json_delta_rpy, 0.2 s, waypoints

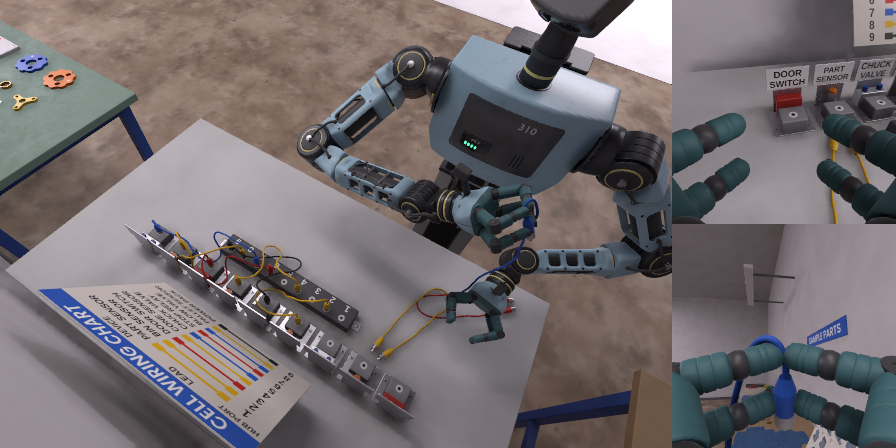R 373 101 494, 15 81 57, 98 -18 0, 0, tips 19 -7 108, 19 7 107, -19 13 107, -19 -12 107. L 438 129 143, 94 -21 -27, -22 -98 0, 48, tips 19 32 116, 19 -32 116, -19 -32 116, -19 32 115. Base. Camera 806 -30 930, -49 -24 -84, -52 85 6

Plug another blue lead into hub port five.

{"right": {"position": {"x": 0.0, "y": 0.0, "z": 0.1}, "thumb": {"thumb_x": 0.0, "thumb_y": 9.5, "thumb_z": -7.3}, "index": {"index_x": 0.0, "index_y": -13.9, "index_z": -11.6}, "middle": {"middle_x": 0.0, "middle_y": -15.0, "middle_z": -11.3}, "ring": {"ring_x": 0.0, "ring_y": 14.7, "ring_z": -11.2}}, "left": {"position": {"x": 0.0, "y": -0.2, "z": 0.0}, "thumb": {"thumb_x": 0.0, "thumb_y": -0.2, "thumb_z": 0.0}, "index": {"index_x": 0.0, "index_y": -0.6, "index_z": 0.4}, "middle": {"middle_x": 0.0, "middle_y": 0.2, "middle_z": -0.7}, "ring": {"ring_x": 0.0, "ring_y": 1.5, "ring_z": 0.2}}, "base": {"forward": 0.0, "left": 0.1, "turn_left": 0.0}}
